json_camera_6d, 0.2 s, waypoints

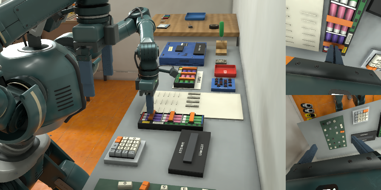R -90 -33 725, 4 92 39, 22 -39 89, 110. L 26 50 1223, 4 92 39, -21 39 -90, 4. Base. Camera 577, -4 -92 -39
{"right": {"position": [-0.090, -0.033, 0.725], "rotation": [-0.976, -0.047, 0.214, 0.215, -0.391, 0.895], "gripper": 0.110}, "left": {"position": [0.026, 0.050, 1.223], "rotation": [0.978, 0.041, -0.206, -0.206, 0.390, -0.897], "gripper": 0.004}, "base": [0.000, 0.000, 0.000]}

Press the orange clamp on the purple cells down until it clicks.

{"right": {"position": [-0.091, -0.033, 0.725], "rotation": [-0.976, -0.047, 0.214, 0.215, -0.391, 0.895], "gripper": 0.110}, "left": {"position": [0.026, 0.050, 1.223], "rotation": [0.978, 0.040, -0.206, -0.205, 0.390, -0.898], "gripper": 0.000}, "base": [0.000, 0.000, 0.000]}
